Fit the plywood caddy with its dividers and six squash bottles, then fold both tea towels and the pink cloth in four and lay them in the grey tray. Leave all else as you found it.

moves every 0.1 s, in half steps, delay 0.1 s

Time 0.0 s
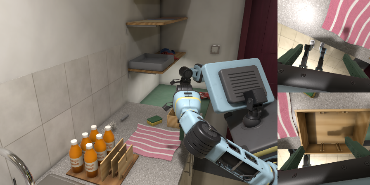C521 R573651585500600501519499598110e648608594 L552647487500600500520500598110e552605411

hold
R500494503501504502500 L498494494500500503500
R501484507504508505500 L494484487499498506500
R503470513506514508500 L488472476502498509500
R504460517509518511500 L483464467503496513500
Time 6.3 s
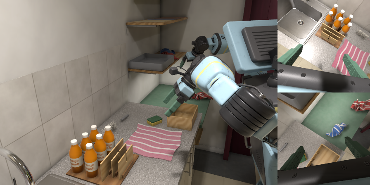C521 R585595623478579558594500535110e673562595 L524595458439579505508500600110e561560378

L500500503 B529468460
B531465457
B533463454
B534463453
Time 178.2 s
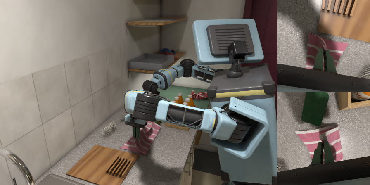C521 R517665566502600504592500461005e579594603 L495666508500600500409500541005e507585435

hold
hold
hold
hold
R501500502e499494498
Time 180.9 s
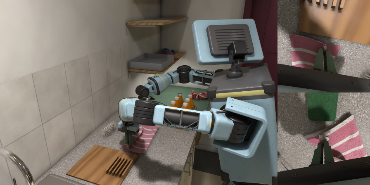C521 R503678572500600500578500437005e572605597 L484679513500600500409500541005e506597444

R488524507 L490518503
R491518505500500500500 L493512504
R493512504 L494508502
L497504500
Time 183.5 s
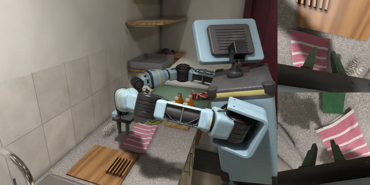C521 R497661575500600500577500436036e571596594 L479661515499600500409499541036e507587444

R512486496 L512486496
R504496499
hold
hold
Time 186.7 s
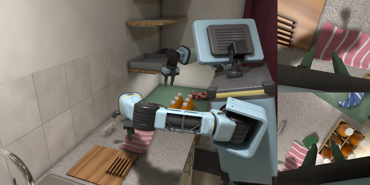C521 R552623607491598518592501539036e628582626 L489666511504600509530491595045e505594432

R552476535506478501500 L503554497501518502500e498522504
R547478532506480501500 L502566499500510500500e498526510
R537482527504482502500 L500562500
R528488521503488500500 L500552500
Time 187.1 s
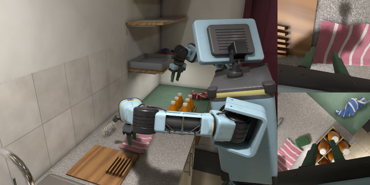C521 R563618614486597520585501553036e640585628 L489677511504600509541490591045e505600434

R519490513503492500500 L497534500
R509494505 L499516498
L500506500
R500500500
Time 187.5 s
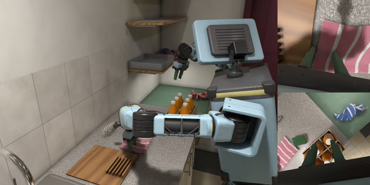C521 R566616616485597521581500558036e643586628 L489683511504600509541490591045e504603435

L500500500
hold
L500504500
L500510500
L500514500
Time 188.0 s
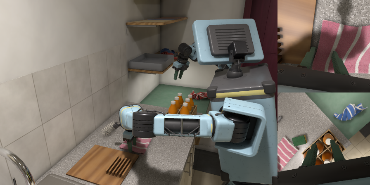C521 R566617616485597521582500558036e643586628 L489684511504600509541490591045e504603435

L500510500
L500508500
L500506500
hold
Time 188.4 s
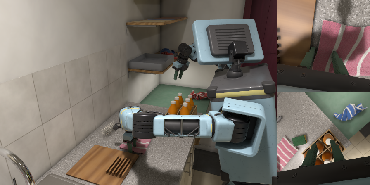C521 R566617616485597521582500558036e643586628 L489686511504600509541490591045e504604435

hold
L501502502503500500495
L503504503506500498490
L501502504506500498500
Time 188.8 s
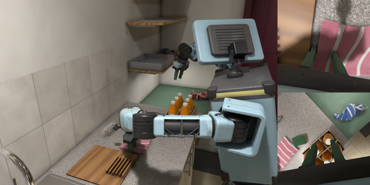C521 R566617616485597521582500558036e643586628 L490686511505599511541488591035e504605434

L501502504504500499492
L502502506503500497500
L501502504503500497496
L502502506506500498500
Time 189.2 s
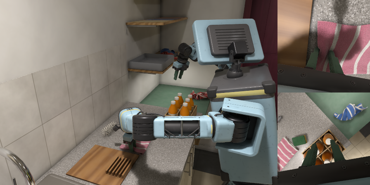C521 R566617616485597521582500558036e643586628 L490686512506599514540484590023e504606433

L502502506506500498495
R500500500 L502502506507500496500
L502502506509500495495
L502502506512500496500
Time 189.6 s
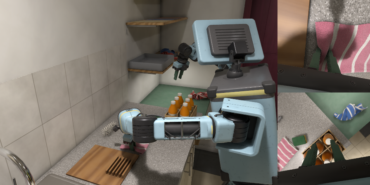C521 R566617616485597521582500558036e643586628 L491686514509598520540478589014e504607432

L501502504512500496495
L502502506
L502502506
hold
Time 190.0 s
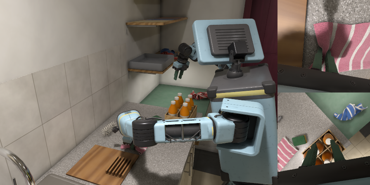C521 R566617616485597521582500558036e643586628 L491686514511596525539473588010e504608430

hold
L501502502502500499495
L501502502502500499495
L500502500500500500500
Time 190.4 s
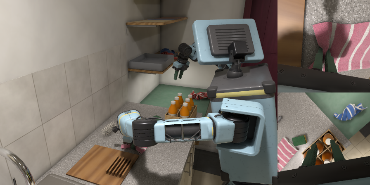C521 R566617616485597521582500558036e643586628 L491686515511596525539472588007e504609430

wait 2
L503494503
L504484507498500501500
L504472512
L504462515496500501500
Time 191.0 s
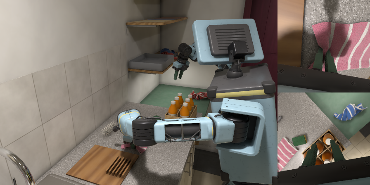C521 R566617616485597521582500558036e643586628 L491684516511596525539473588007e504607430

L506458521494500502500
L507460525494500502500
L508462529493500504500
L508464532493500504500e503470542
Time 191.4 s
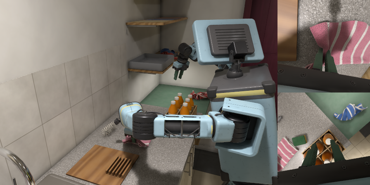C521 R566617616485597521582500558036e643586628 L493675520509597521540477589007e505602436

L509466534493500504500
L511468535491500502500
L512470537490500503500
L510474538489500506500
